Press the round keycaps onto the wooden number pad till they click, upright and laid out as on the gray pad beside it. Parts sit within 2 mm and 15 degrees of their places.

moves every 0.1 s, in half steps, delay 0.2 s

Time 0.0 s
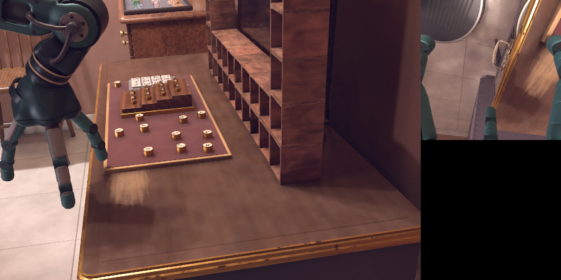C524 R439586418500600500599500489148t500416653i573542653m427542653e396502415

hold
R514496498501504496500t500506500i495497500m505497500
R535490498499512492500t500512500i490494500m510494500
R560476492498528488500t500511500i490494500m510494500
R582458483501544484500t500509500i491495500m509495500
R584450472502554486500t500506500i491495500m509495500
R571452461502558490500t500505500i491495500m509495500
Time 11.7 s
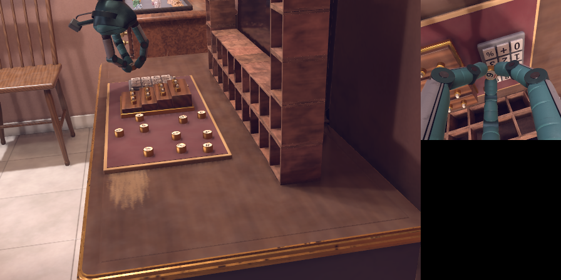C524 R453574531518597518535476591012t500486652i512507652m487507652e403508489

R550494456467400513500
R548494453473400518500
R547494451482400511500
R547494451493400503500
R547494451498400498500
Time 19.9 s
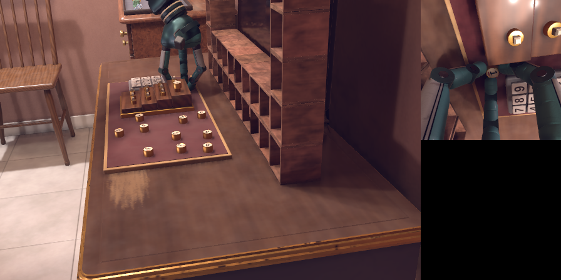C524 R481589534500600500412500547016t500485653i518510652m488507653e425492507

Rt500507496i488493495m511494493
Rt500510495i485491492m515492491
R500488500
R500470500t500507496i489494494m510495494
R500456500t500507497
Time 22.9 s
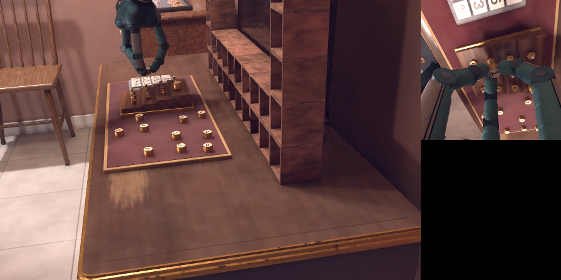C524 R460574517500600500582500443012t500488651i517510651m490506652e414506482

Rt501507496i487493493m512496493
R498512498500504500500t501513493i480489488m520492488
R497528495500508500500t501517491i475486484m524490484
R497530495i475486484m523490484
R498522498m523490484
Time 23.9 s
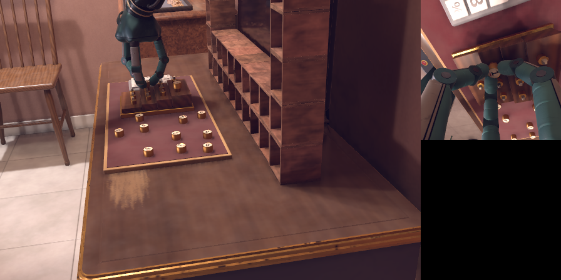C524 R459581516500600500580500440010t500489651i516509651m491505651e415506482

R500526500t500523485i470483479m530483475
R500526500t500524484i469482477m531482473
hold
R500516500
R500506500
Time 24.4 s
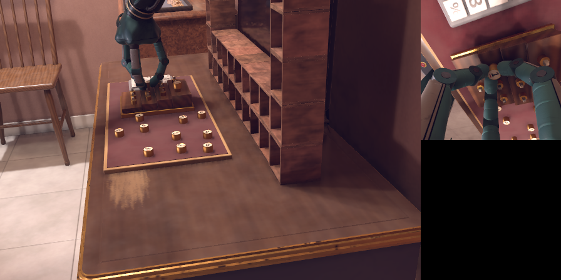C524 R459582516501600501580499440009t500489650i516509650m491505651e415505482

R502500500
R500496500
R500494500500500500500
Rt500522485i469482478m529483475
Rt500522486m529483476
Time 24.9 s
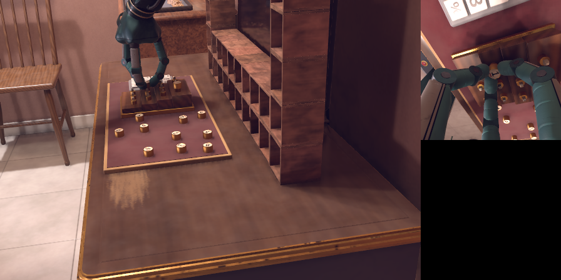C524 R459581516500600500580500440010t500489650i517510651m491505651e414506482

Rt500523485i468481476m530483474
Rt500520488i472484481m526485479
Rt500509496i487493494m512493493
Rt500499500i500500501m500500501
Ri501500500m499500500
Rt500499499i501501499m499500499
Rt500499499i501501499m499500498
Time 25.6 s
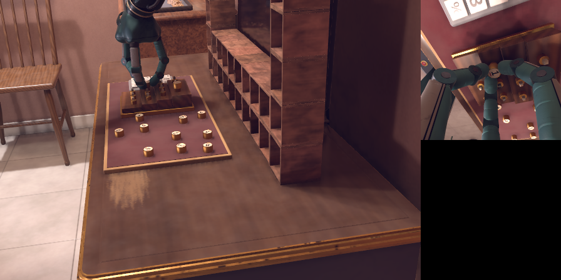C524 R459581516500600500580500440013t500487652i518510652m490506653e414506482

Rt500496500i503502500m497502499
Rt500492501i505503501m491505500
hold
Rt500495501i505503501m495503501
Ri505503501m498501501
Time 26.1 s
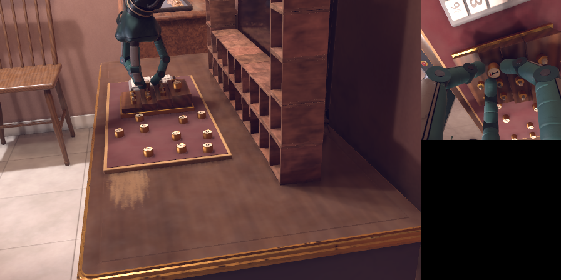C524 R459581516500600500580500440026t500480652i521512651m482510651e414506482

R502488500i505503502
R502472500i506503502
R499470496506488489500i503502501
R496478487513474474500i499499500
R494484473512448464500i496498499
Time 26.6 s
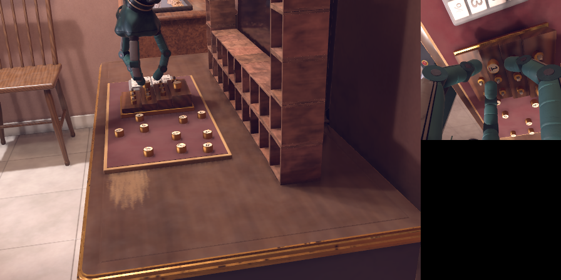C524 R460576516503600502582498442034t500478652i526515653m480511652e411507481

R494486463503422460500i495497499
R495488459490408462500i495497500
R497492459482406462500
R499496459475406467500i498499500
R499500459468408474500
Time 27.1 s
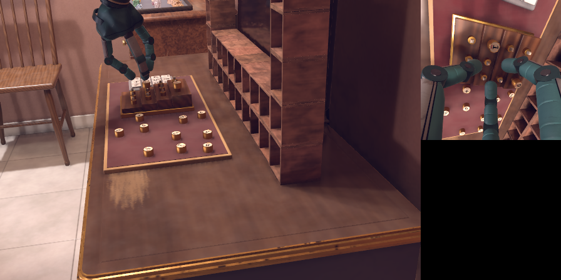C524 R459572507531594515594468506029t500478652i521512653m480511652e397511475

R499504459462408487500
R501508460456408499500
R503510460458408511500
R504514462461406518500
R504516464468410523500
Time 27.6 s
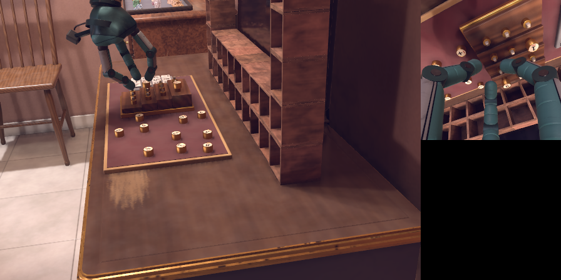C524 R459574495527596511550477583029t500478652i520511653m480511652e394511475

R502518466475420526500
R500530474484440524500
R501542484490460521500
R501534492494480511500
R500514498497494504500
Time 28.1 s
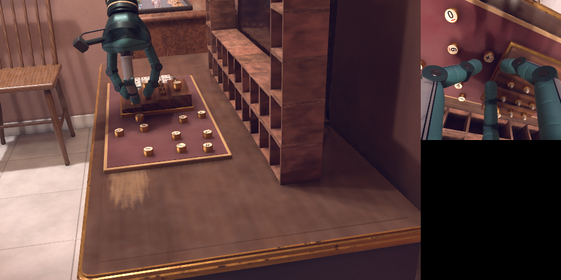C524 R459581487502600501491499600029t500478652i520511653m480511652e398511477

hold
hold
R500512500t500501500i498499500m501499500
R502524500t500502499i496498499m503498499
R502524500t500507497i491495496m508495496
